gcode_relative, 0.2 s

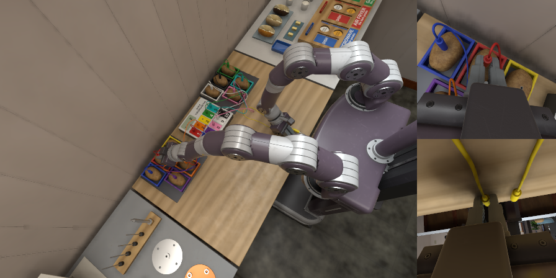R 221 -9 18, -70 0 -72, -1 -100 1, 12. L 678 406 93, 69 24 -69, 33 -94 0, 11. Base. Camera 229 487 1017, 30 -26 -92, -83 -54 -12

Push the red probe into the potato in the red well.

T1 G91 G1 X0.0 Y0.0 Z0.0 A0.0 B0.0 C0.0 S0.0
T2 G91 G1 X-0.1 Y0.4 Z-7.5 A0.0 B0.0 C0.0 S0.5
